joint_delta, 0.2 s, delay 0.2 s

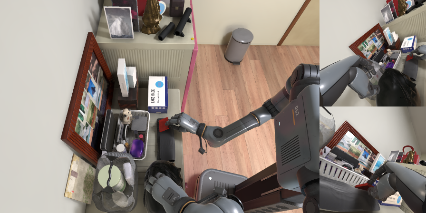R joints -7 14 -41 101 -84 -52 102, 534 -82 1154, 78 -8 -62, 59 -25 77, 0, tips 16 36 123, 24 58 124, 6 45 63, -14 43 57. L joints 4 75 10 138 76 -64 26, 495 234 1360, 11 -17 -98, -89 42 -18, 30, tips 17 -24 123, 26 -70 125, 6 -70 125, -15 -70 121. Torso joints 924. Camera 494 361 2058, 10 -50 -86, -97 -22 2

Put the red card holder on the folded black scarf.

R478514495525494497501504t500495500i500504500m500500500r500500500 Lt500500500i500500500r500500500
